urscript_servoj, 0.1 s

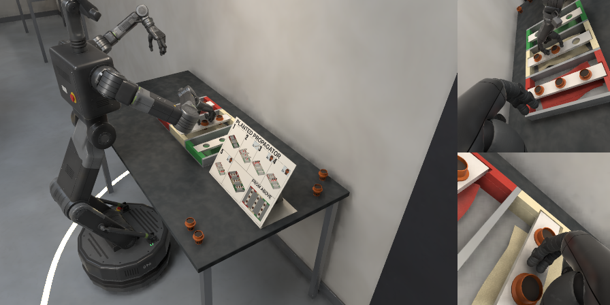R joints 52 32 -74 92 23 -71 72, 525 -134 66, 0 0 -100, 99 -13 0, 52, tips 15 13 125, 24 81 126, 6 80 125, -10 41 66, -22 39 59. L joints 66 41 -31 70 89 -103 -55, 523 297 333, -1 0 -100, -20 98 0, 72, tips 15 -3 124, 24 -90 126, 6 -90 125, -10 -40 66, -21 -39 60. Torso joints 392. Base. Camera -545 -1579 1157, 53 61 -59, 76 -65 1
servoj([0.9022, 0.5503, -1.2968, 1.6030, 0.3962, -1.2446, 1.2549]) # right
rq_move(117) # right
set_thumb([0.015, 0.013, 0.125]) # right
set_index([0.024, 0.081, 0.126]) # right
set_middle([0.006, 0.080, 0.125]) # right
set_ring([-0.010, 0.041, 0.066]) # right
set_little([-0.022, 0.039, 0.059]) # right
servoj([1.1555, 0.7166, -0.5449, 1.2256, 1.5595, -1.7891, -0.9637]) # left
rq_move(64) # left
set_thumb([0.015, -0.003, 0.124]) # left
set_index([0.024, -0.090, 0.126]) # left
set_middle([0.006, -0.090, 0.125]) # left
set_ring([-0.010, -0.040, 0.066]) # left
set_little([-0.021, -0.039, 0.060]) # left
set_torso([0.392])
set_base([0.000, 0.000, 0.0000])

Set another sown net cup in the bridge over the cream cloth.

servoj([0.9122, 0.5554, -1.2897, 1.6233, 0.4074, -1.2656, 1.2507]) # right
set_thumb([0.015, 0.014, 0.125]) # right
set_middle([0.006, 0.081, 0.125]) # right
set_little([-0.021, 0.039, 0.059]) # right
rq_move(65) # left
set_index([0.024, -0.091, 0.126]) # left
